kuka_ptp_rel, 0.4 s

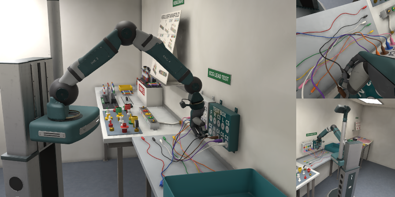R joints -21 41 92 34 -106, 618 172 120, 53 -42 -74, -35 69 -64, 1, tips 18 35 106, 19 56 108, 6 46 62. Torso joints 673. Base. Camera 652 -1091 575, -21 95 -22, 98 22 0

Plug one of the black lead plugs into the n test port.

PTP_REL {A1 0.01, A2 1.57, A3 -3.27, A4 1.69, A5 -0.01}
GRIP(0.0)
